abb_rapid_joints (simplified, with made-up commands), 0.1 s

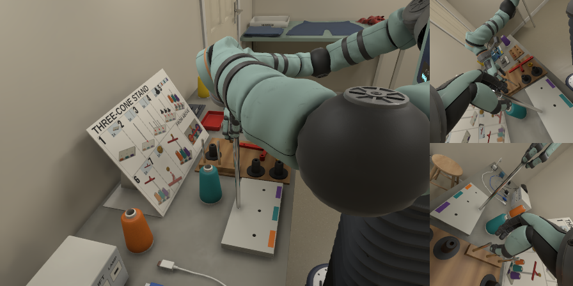R joints 52 32 -39 88 97 -84 -5, 505 -50 146, 0 1 -100, 24 97 1, 20, tips 12 23 104, 20 55 105, 6 56 105. L joints 83 65 -74 107 124 -60 -7, 458 110 260, -1 1 -100, -22 98 1, 12, tips 13 -27 104, 20 -52 105, 4 -52 104. Torso joints 301. Base. Camera 325 627 587, 28 -78 -55, -95 -29 -7
T_ROB_R: MoveAbsJ [52.2,31.8,-39.3,87.8,96.8,-84.1,-4.5], v10, fine, tool0;
T_ROB_R: g_MoveTo 19.5;
T_ROB_R: Set_thumb [12.5,23.2,104.4];
T_ROB_R: Set_index [19.6,55.2,105.1];
T_ROB_R: Set_middle [5.7,55.5,104.9];
T_ROB_L: MoveAbsJ [83.1,64.7,-73.7,106.8,123.8,-59.9,-7.0], v10, fine, tool0;
T_ROB_L: g_MoveTo 12.3;
T_ROB_L: Set_thumb [13.1,-27.3,103.6];
T_ROB_L: Set_index [20.4,-52.0,104.9];
T_ROB_L: Set_middle [4.5,-52.3,104.4];
Set_torso [300.7];
Set_base [0.0,0.0,0.0];

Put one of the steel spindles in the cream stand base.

T_ROB_R: MoveAbsJ [52.2,31.8,-39.3,87.6,96.8,-84.1,-4.6], v10, fine, tool0;
T_ROB_R: g_MoveTo 19.6;
T_ROB_R: Set_thumb [12.5,23.3,104.4];
T_ROB_R: Set_index [19.6,55.3,105.1];
T_ROB_R: Set_middle [5.8,55.6,104.9];
T_ROB_L: MoveAbsJ [89.1,68.2,-81.4,117.3,97.0,-52.1,35.2], v500, fine, tool0;
T_ROB_L: g_MoveTo 15.4;
T_ROB_L: Set_thumb [13.1,-25.5,103.8];
T_ROB_L: Set_index [20.4,-54.0,105.9];
T_ROB_L: Set_middle [5.5,-53.3,105.4];
Set_base [0.0,0.1,0.0];
